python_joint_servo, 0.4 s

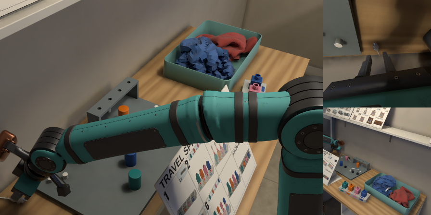R joints -31 7 109 -1 30 1, 708 393 59, 48 28 -83, -51 86 0, 31. Base. Camera 78 595 824, 48 -61 -63, -75 -65 5
arm.servo_j([-0.548, 0.120, 1.901, -0.016, 0.523, 0.023])
arm.gripper.move(0.031)
base.move(0.000, 0.000, 0.000)

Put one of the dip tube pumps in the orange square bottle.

arm.servo_j([-0.546, 0.134, 1.934, -0.006, 0.478, 0.006])
